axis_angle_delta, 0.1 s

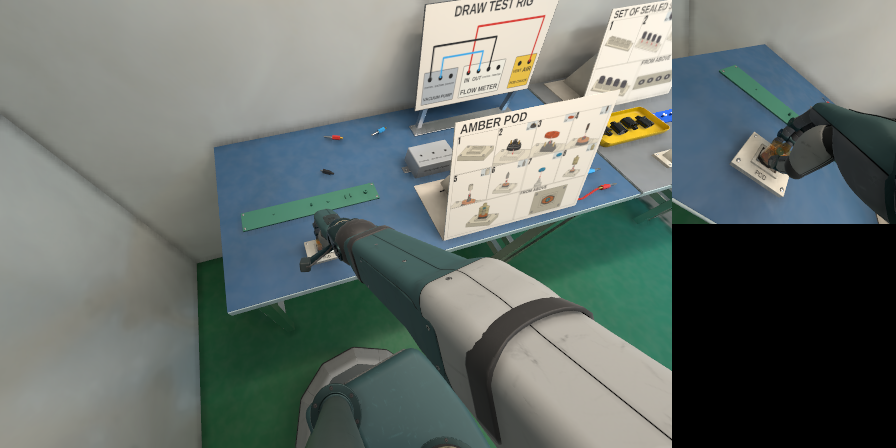R 63 492 56, -10 3 -99, 18 98 1, 14, tips 16 32 124, 24 61 126, 6 61 125. Base. Head 64 60. Camera -31 233 625, 22 44 -87, 90 -44 0

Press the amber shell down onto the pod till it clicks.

position: 0.0 -0.1 -0.4; rotation: -0.07 -0.81 -0.59 0.1; gripper: 0.0; thumb: 0.5 3.4 -1.6; index: -0.3 -1.9 -0.8; middle: -0.1 -1.6 -0.8
base: 0.0 0.0 0.0
head: -0.1 0.0
